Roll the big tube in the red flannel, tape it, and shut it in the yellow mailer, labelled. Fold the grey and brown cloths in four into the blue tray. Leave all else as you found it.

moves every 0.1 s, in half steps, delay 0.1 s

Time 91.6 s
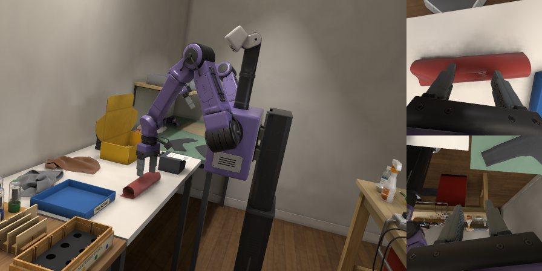C513 R496573719565575488501514599039e531514683 L459628568502600500453501412065e495503542

L509504495499458504500e506496498
L507504496501466504500e504498499
hold
hold
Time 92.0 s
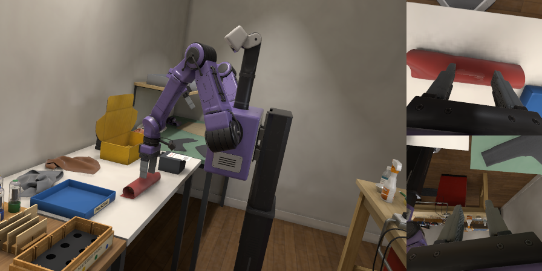C513 R496573719565575488501514599039e531514683 L460629567500600500471500404065e496502541

L502500499500496500500
hold
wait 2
L502504499
L504508499
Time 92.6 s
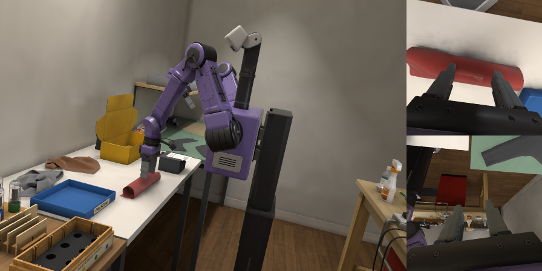C513 R496573719565575488501514599039e531514683 L460629567500600500474500404065e496502541

L506514498
L508520498
L508524498
L504524499
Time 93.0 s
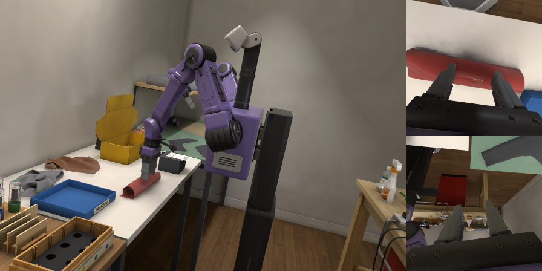C513 R496573719565575488501514599039e531514683 L461631567500600500474500404065e495503542

L496516501
L487508504
L478500504
L476498505
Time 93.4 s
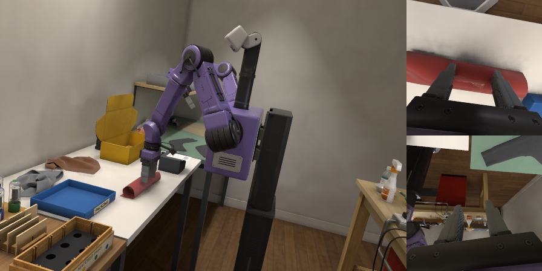C513 R496573719565575488501514599039e531514683 L461634567500600500473500404065e493505544

L475498505
L475498507
L473498508
L473500508
